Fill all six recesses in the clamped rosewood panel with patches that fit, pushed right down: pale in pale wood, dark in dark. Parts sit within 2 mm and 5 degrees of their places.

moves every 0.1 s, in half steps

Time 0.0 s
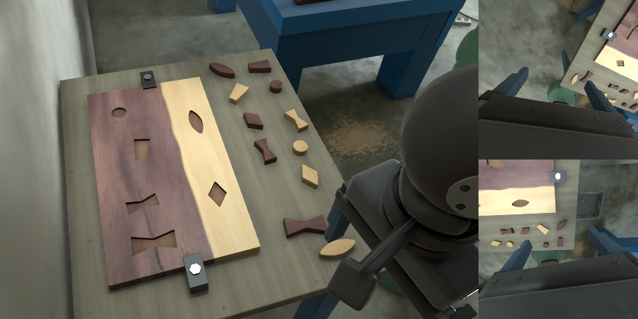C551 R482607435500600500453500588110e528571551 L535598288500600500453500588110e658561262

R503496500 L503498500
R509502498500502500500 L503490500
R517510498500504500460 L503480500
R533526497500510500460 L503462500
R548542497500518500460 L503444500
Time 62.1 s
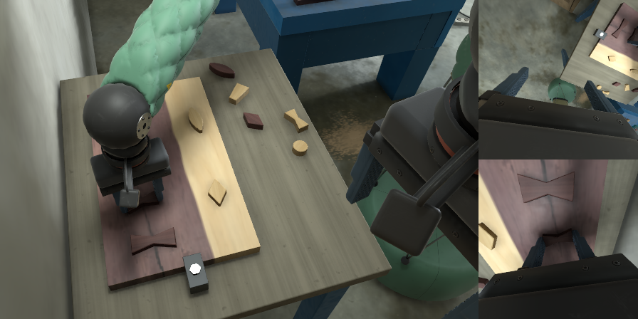C551 R462657346500600500409501458053e518570457 L536577287500600500453500588110e657553265

hold
hold
R501502501500500500511
hold
hold
hold
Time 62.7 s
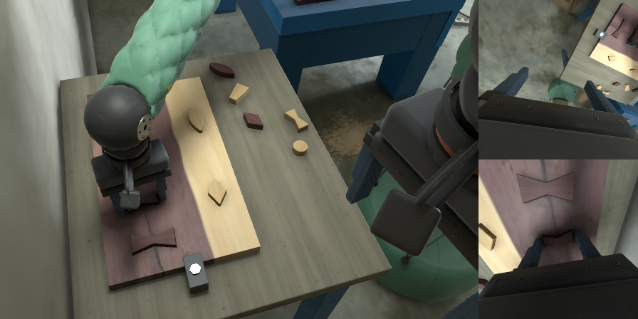C551 R462657346500600500409501458063e518571457 L536577287500600500453500588110e657553265

hold
hold
R501486504
R501470504
R501446507
R505426514500500500540
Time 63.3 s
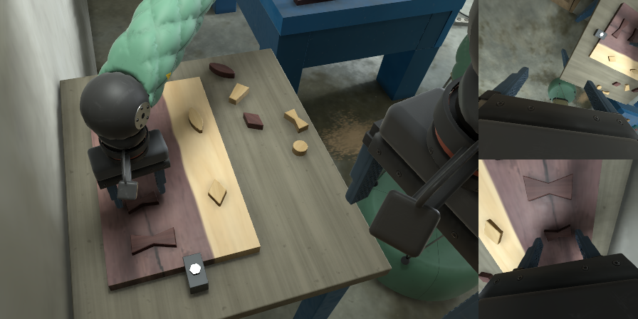C551 R462650347501600500409501458064e518568458 L536577287500600500453500588110e657553265

R511414539500500500540
R514416563500500500540
R518430586500500500540
R521446597500500500525e499468579
R523456603
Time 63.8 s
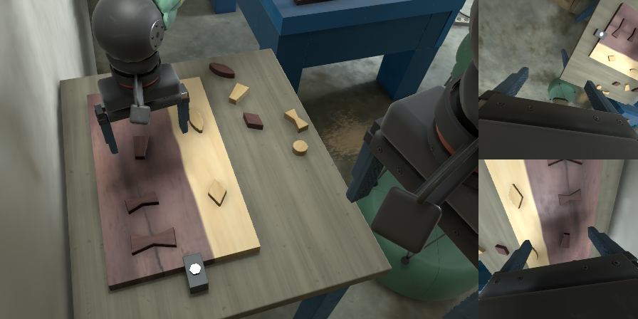C551 R466632366500600500409500458110e519555478 L536577288500600500453500588110e657553265

R525458602
R525458605
R525458605
R521464592
R519468580
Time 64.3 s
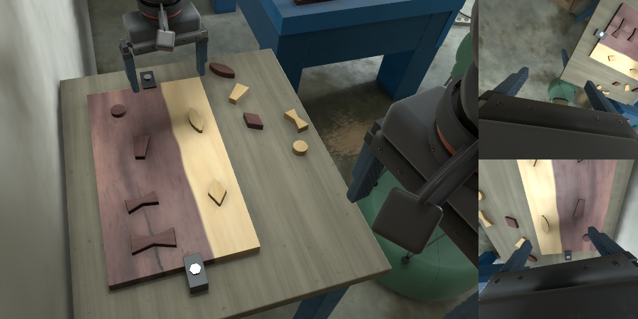C551 R473622391500600500409500458110e522547505 L536577288500600500453500588110e657553265

R514478557
R510486534
R503492516
hold
hold
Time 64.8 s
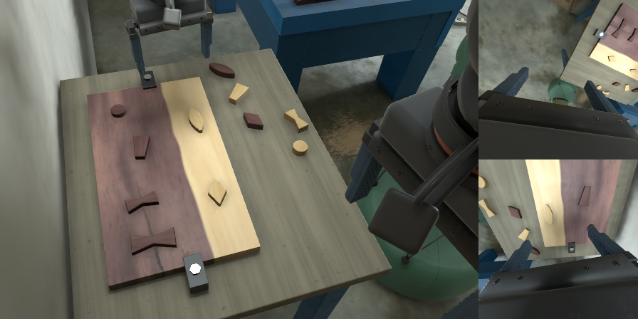C551 R474620397500600500409500458110e524547513 L536577288500600500453500588110e657554265

hold
hold
hold
hold
hold
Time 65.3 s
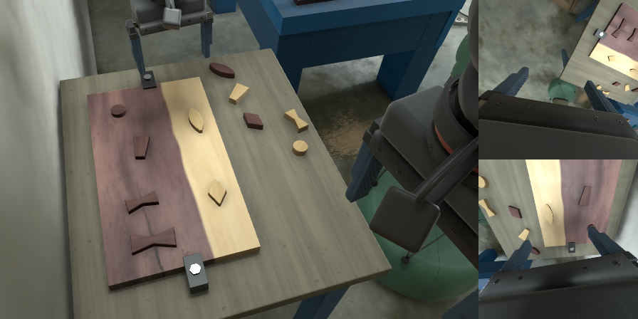C551 R474620397500600500409500458110e524546513 L536577288500600500453500588110e657553265

hold
hold
hold
hold
hold
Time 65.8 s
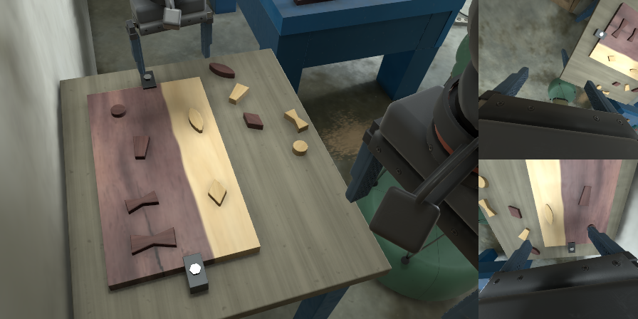C551 R474620397500600500409500458110e524546513 L536577288500600500453500588110e657553265

done
